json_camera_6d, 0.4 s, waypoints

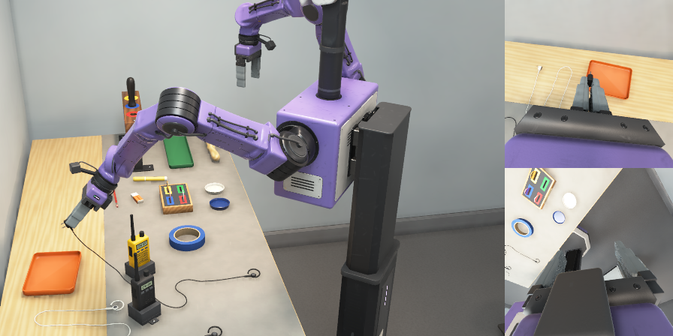R -13 -300 2241, -2 89 45, 45 -40 80, 94. L -478 141 1781, -64 76 15, -19 -34 92, 9. Base. Camera 1161, 2 -89 -45
{"right": {"position": [-0.013, -0.300, 2.241], "rotation": [-0.895, -0.216, 0.391, 0.446, -0.399, 0.801], "gripper": 0.094}, "left": {"position": [-0.478, 0.141, 1.781], "rotation": [-0.746, -0.559, -0.363, -0.192, -0.341, 0.920], "gripper": 0.009}, "base": [0.000, 0.000, 0.000]}

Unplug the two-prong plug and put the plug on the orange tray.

{"right": {"position": [-0.013, -0.300, 2.242], "rotation": [-0.895, -0.215, 0.391, 0.446, -0.400, 0.801], "gripper": 0.094}, "left": {"position": [-0.547, 0.229, 1.877], "rotation": [-0.874, -0.484, 0.039, 0.275, -0.427, 0.861], "gripper": 0.000}, "base": [0.000, 0.000, 0.000]}
